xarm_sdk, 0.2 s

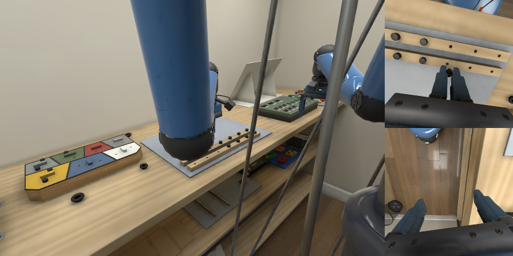R 456 -353 88, 0 0 -100, 74 67 0, 94. L 427 91 67, 0 0 -100, -50 87 0, 12. Base. Camera -189 230 364, 92 -13 -38, -16 -98 -6
right.set_servo_cartesian([456.3, -353.2, 88.2, 179.9, -0.2, 132.1])
right.set_gripper_position(850)
left.set_servo_cartesian([427.4, 90.5, 67.0, -179.9, 0.0, -150.1])
left.set_gripper_position(113)
base.move(0.0, 0.0, 0.0)

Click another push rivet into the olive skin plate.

right.set_servo_cartesian([456.2, -352.9, 88.4, 179.9, -0.1, 132.2])
left.set_servo_cartesian([429.8, 125.5, 86.7, -180.0, -0.1, -150.1])
left.set_gripper_position(2)
